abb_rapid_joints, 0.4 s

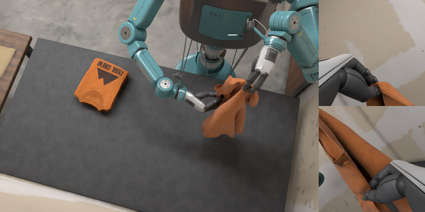R joints 44 29 -55 88 128 -39 7, 435 36 317, -51 86 -10, 86 51 0, 0, tips 16 40 126, 22 53 126, 4 49 126. L joints 78 24 -37 126 30 -103 59, 488 90 582, 55 -26 -79, -82 0 -57, 0, tips 16 -35 125, 22 -49 125, 4 -49 125. Torso joints 438. Base. Camera 901 -85 1528, -30 -8 -95, -21 98 -2
T_ROB_R: MoveAbsJ [44.2,29.2,-55.4,88.3,128.1,-39.4,7.1], vmax, fine, tool0;
T_ROB_R: g_MoveTo 0.0;
T_ROB_R: Set_thumb [15.9,39.7,125.7];
T_ROB_R: Set_index [21.9,52.5,126.3];
T_ROB_R: Set_middle [4.3,48.9,126.1];
T_ROB_L: MoveAbsJ [77.8,23.6,-37.0,126.0,30.1,-102.6,58.9], vmax, fine, tool0;
T_ROB_L: g_MoveTo 0.0;
T_ROB_L: Set_thumb [15.5,-35.3,125.1];
T_ROB_L: Set_index [21.9,-48.8,125.2];
T_ROB_L: Set_middle [3.7,-48.6,125.3];
Set_torso [438.4];
Set_base [0.0,0.0,0.0];

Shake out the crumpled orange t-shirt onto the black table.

T_ROB_R: MoveAbsJ [46.0,36.4,-55.6,95.6,124.0,-36.0,10.8], vmax, fine, tool0;
T_ROB_R: g_MoveTo 0.3;
T_ROB_R: Set_thumb [20.0,82.2,102.1];
T_ROB_R: Set_index [17.9,23.8,111.1];
T_ROB_R: Set_middle [5.0,34.5,117.1];
T_ROB_L: MoveAbsJ [77.3,24.3,-36.9,126.5,29.6,-102.2,58.7], vmax, fine, tool0;
T_ROB_L: Set_thumb [20.5,-75.9,104.1];
T_ROB_L: Set_index [16.9,-22.6,110.6];
T_ROB_L: Set_middle [4.9,-35.2,117.2];
